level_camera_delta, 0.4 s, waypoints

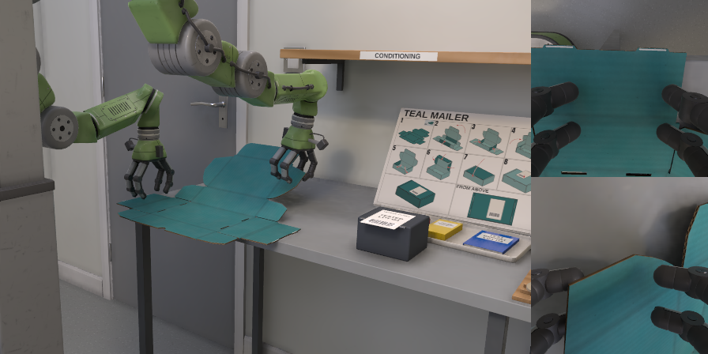R 76 330 1423, -15 99 5, -67 -6 -74, 49, tips 18 -33 131, 18 32 131, -18 32 131, -18 -33 131. L -314 382 1477, 1 100 0, 59 0 81, 65, tips 18 41 143, 18 -40 143, -18 -41 142, -18 41 143. Base. Camera 1211, 0 22 98, 100 -2 0

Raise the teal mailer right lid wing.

R495490492501500499501i500500500m500500500r500501499 L494528503500500500501t500500500i500500500m500500500r500500500 B500500500
